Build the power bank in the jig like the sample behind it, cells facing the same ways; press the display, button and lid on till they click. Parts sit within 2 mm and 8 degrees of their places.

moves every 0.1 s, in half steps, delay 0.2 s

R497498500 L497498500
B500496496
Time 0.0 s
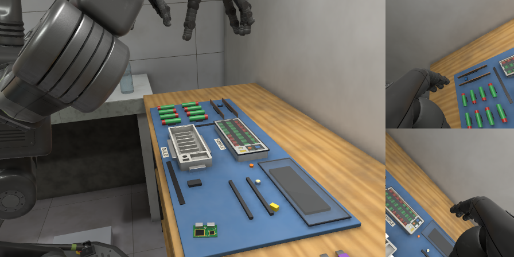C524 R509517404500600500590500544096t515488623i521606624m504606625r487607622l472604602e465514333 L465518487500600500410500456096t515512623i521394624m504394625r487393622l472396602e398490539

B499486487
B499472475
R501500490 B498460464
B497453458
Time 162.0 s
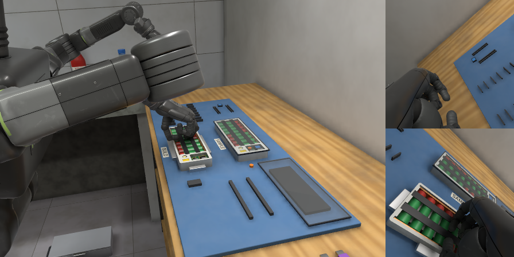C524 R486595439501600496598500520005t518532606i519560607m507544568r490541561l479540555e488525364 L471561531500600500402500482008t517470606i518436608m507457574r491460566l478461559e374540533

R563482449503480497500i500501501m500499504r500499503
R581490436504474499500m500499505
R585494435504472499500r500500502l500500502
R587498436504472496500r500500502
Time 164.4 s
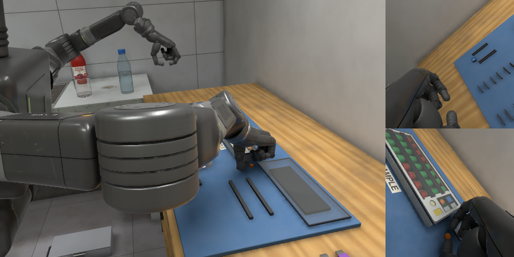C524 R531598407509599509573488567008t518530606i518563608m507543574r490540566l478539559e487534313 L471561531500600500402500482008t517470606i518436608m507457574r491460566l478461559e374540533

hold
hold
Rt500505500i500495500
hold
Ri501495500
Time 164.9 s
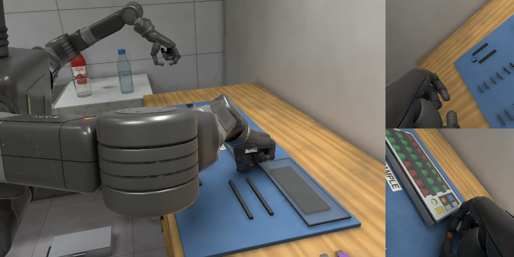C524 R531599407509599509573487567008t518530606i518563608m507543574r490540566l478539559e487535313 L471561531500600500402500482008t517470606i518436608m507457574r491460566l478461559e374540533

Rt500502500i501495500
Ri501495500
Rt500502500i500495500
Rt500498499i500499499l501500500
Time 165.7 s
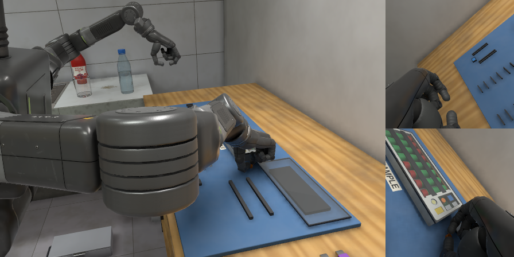C524 R531599407509599509573487567000t518534606i519555608m507543573r490540565l479539559e487535313 L471561531500600500402500482008t517470606i518436608m507457574r491460566l478461559e374540533

Rm500500497r500501498l500501498
hold
Rm500501498r500501499
hold
R499496499
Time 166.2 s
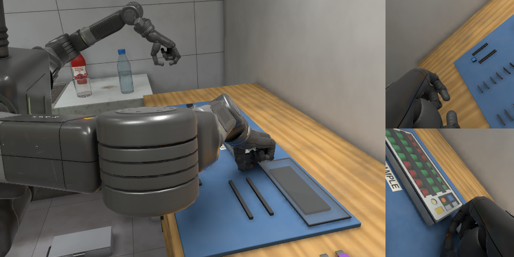C524 R531599407509599509573487567000t518535606i519555608m507543569r490541561l479540555e487535313 L471561531500600500402500482008t517470606i518436608m507457574r491460566l478461559e374540533

Re502490507
R499492499
R496482499500502500500
R489470500500504500500
R465462505500514500500
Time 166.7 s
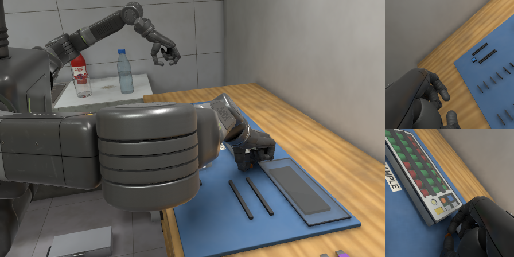C524 R531599408509599509573487567000t518535606i519555608m507544568r490541561l479541555e487534313 L471561531500600500402500482008t517470606i518436608m507457574r491460566l478461559e374540533

R441460510500524500500
R424470513500532500500
R415484516500536500500
R413494516499536501500
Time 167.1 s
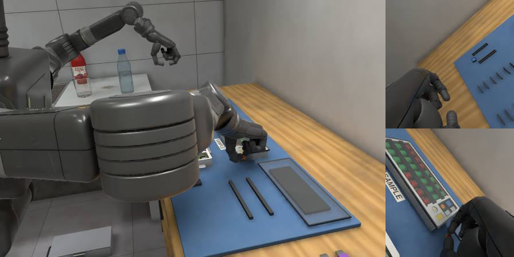C524 R524593409510599508579487560000t518535606i519555608m507544568r490541561l479541555e486531314 L471561531500600500402500482008t517470606i518436608m507457574r491460566l478461559e374540533

R414498514499536501500
R418498513500536500500
R422500511500534500500t500502499i500497498
R444506509500524500500r500501499
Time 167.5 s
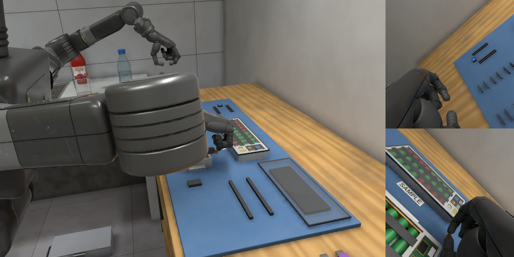C524 R508591412511599505592488538000t518535606i519555608m507544568r490541561l479541555e489529322 L471561531500600500402500482008t517470606i518436608m507457574r491460566l478461559e374540533

R468512505499514501500
R487510499l500500499
hold
hold
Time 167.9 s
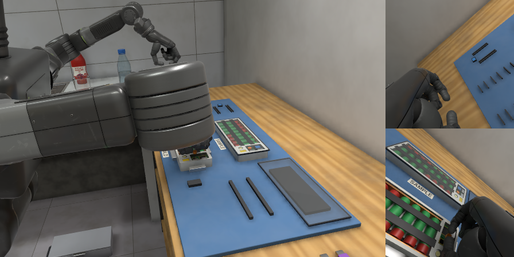C524 R496592414512599503597487522000t518535606i519555608m507544568r490542560l479540555e491530334 L471561531500600500402500482008t517470606i518436608m507457574r491460566l478461559e374540533

R499498499
hold
R500500500497500500500
R501500501489500500500
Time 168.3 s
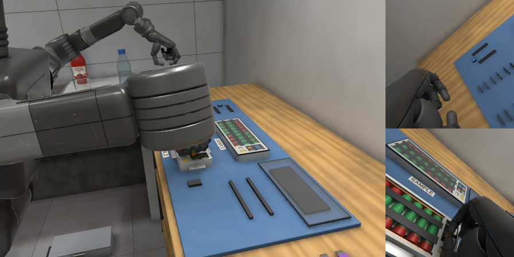C524 R496593414512599502597488521000t518535606i519555608m507544568r490542560l478540554e491530334 L471561531500600500402500482008t517470606i518436608m507457574r491460566l478461559e374540533

R501502501489500500500
R500504500492500500500
R499506499
hold
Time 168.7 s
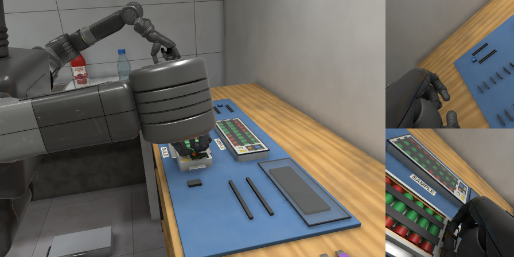C524 R496593414511599497597489521000t518535606i519555608m507544568r490542560l478540554e491529337 L471561531500600500402500482008t517470606i518436608m507457574r491460566l478461559e374540533

hold
hold
R497498497
R497498494
hold
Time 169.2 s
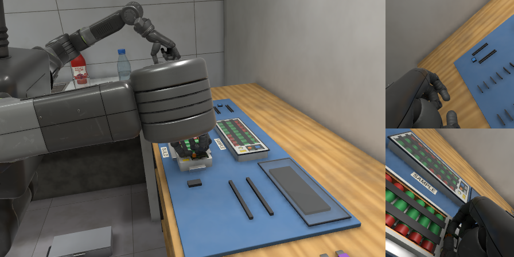C524 R496594414511599496597490522000t518535606i519555608m507544568r490542560l478540554e492529338 L471561531500600500402500482008t517470606i518436608m507457574r491460566l478461559e374540533

hold
hold
Ri500498499l500500501
Rt500501500i500499500l500500501
R500498500t500499500i500501500l500500499
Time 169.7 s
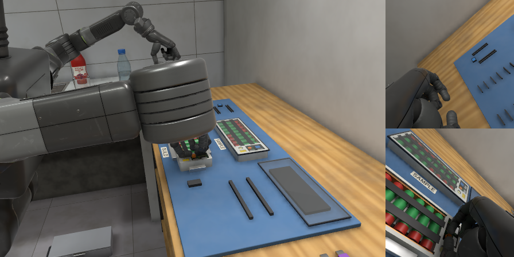C524 R496594414511599496597490522000t518535606i519555608m507544568r490542560l478540554e492529338 L471561531500600500402500482008t517470606i518436608m507457574r491460566l478461559e374540533

Rt500498500i500502500l500500499
Rt500497500i500503500
Rt500496500i499507500m500500502r500500502l500500502
Rm500500503
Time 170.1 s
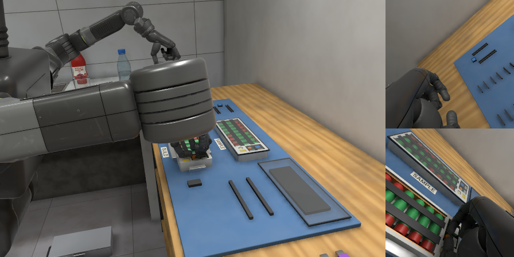C524 R496594414511599496597490522002t518533606i519556608m507544568r490542560l478540554e492529338 L471561531500600500402500482008t517470606i518436608m507457574r491460566l478461559e374540533

hold
Rt500498501r500499501
Rl501499501
hold
R497496497
hold
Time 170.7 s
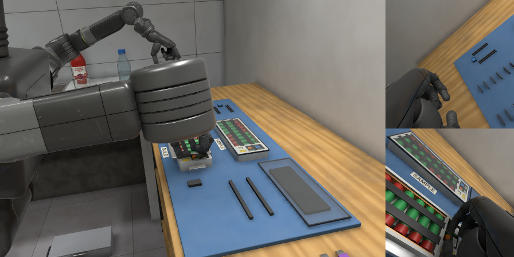C524 R496594414511599496597490522009t517530606i518563608m507544571r490541563l479540556e492529338 L471561531500600500402500482008t517470606i518436608m507457574r491460566l478461559e374540533

R499488499
R499482499t500502500m500499501r500500501l500500501e499486499
R499484499m499499502r500500502l500500502e499486499
Rm499500503e499492501
Rr500500502l500500502
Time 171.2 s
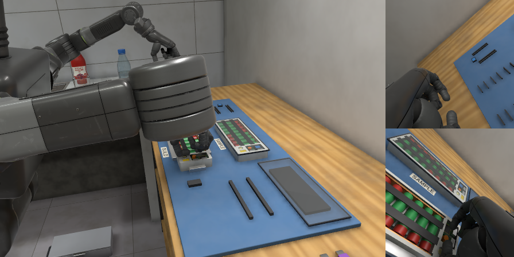C524 R496592414512599496597490522009t517529607i518563608m507544571r491541563l479539557e491528338 L471561531500600500402500482008t517470606i518436608m507457574r491460566l478461559e374540533

hold
Rm500500501
R500490497 L503500497500496500500t500503500i500497500
R500476497 L508502494501492499500
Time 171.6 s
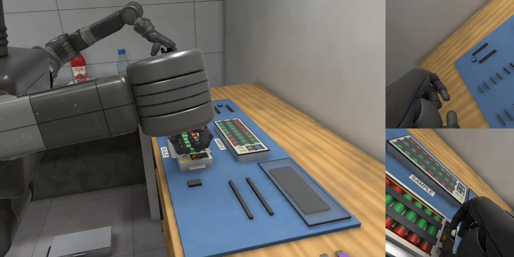C524 R496591414511599496597490522007t518531607i518563608m506544574r491541565l479539559e491527338 L471561531500600500402500482008t517470606i518436608m507457574r491460566l478461559e374540533

R503456486 L518508493501482499500
R505436469501500501500 L530516490500474500500
R512434442 L538520487500466500500
R517448416501500504500 L542524485500462500500
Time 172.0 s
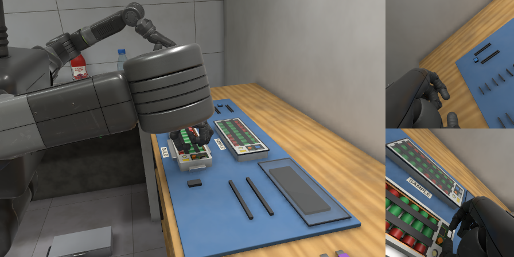C524 R496587414512599496597490522007t517531607i518563608m506543574r491541566l479539559e491525336 L473562530500600500403500476012t518472606i518434608m507457574r491460566l478461559e375539533

R519464399501500504500 L544524487501460499500
R522472394501500504500 L545524488501462499500
R522474394501500504500 L544524489501460499500
R524472392501500504500 L545524488500460500500
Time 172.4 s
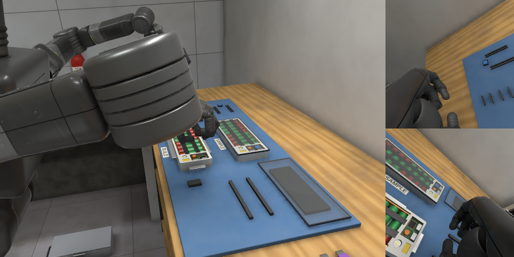C524 R499577399509600497597491522007t517531607i518563608m506543574r491541566l479539559e485521317 L481567528500600500412500453012t518472606i518433608m507457574r491460566l478461559e384533534

R522474394501500504500 L544524487500460500500
R524474392501500504500 L545524488500460500500e575468483
R522474391501500504500e418522412 L545524488501460499500e576468479
R524472392501500504500e418522421 L545524488501460499500e577472475
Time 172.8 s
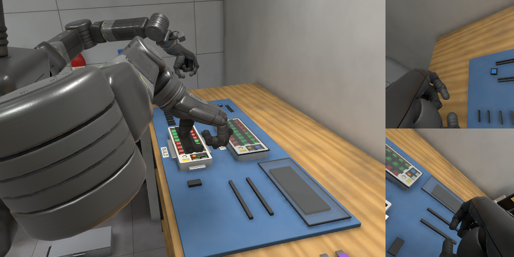C524 R504572377507600498597494522007t517531607i518563608m506543574r491541566l479539559e473524293 L491572526500600500428500431012t518472606i518433608m507457574r491460566l478461559e397527532

R522472394501500504500 L544524487501460499500
R522474394 L544526489500460500500
R521474395499500504500 L544526489500460500500
R519476399499500504500 L544524489500460500500
